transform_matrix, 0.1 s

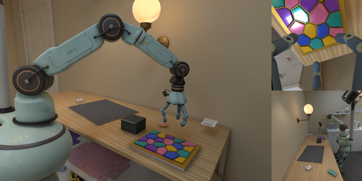R 427 -444 165, -1 -1 -100, 59 -81 0, 80, tips 0 -48 147, 41 24 147, -41 24 146. Base. Camera -322 -737 493, 79 57 -23, 59 -81 2
matrix: 0.807 0.591 -0.006 0.427 0.591 -0.807 -0.007 -0.444 -0.009 0.002 -1.000 0.165; gripper: 0.080; thumb: 0.000 -0.048 0.147; index: 0.041 0.024 0.147; middle: -0.041 0.024 0.146
base: 0.000 0.000 0.000

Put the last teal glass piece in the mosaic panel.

matrix: 0.807 0.590 -0.002 0.417 0.590 -0.807 -0.008 -0.443 -0.006 0.005 -1.000 0.170; thumb: 0.000 -0.049 0.146; index: 0.042 0.025 0.147; middle: -0.042 0.024 0.146
